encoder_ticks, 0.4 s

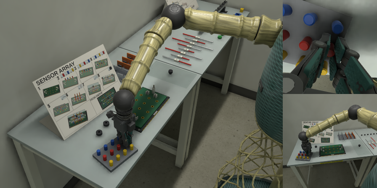R joints 95 8 68 85 97 69 -70, 741 164 43, 0 1 -100, -57 -82 0, 11. Torso joints 710. Camera 549 1049 1058, 11 -76 -64, -99 -15 1
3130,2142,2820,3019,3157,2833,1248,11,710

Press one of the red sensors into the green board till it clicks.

3149,2148,2830,3028,3171,2846,1258,0,710
